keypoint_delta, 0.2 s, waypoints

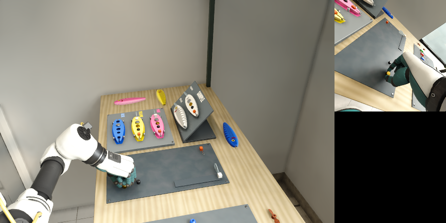R -157 629 593, 0 100 0, 99 0 17, 4, tips 15 33 124, 16 60 126, 6 43 74, -10 40 66, -21 39 60. Base. Camera 646, -2 53 85, 100 4 0

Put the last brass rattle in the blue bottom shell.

R500500500505499501496499499t501505498i500495498m500500497r500500498l500501498 B500500500
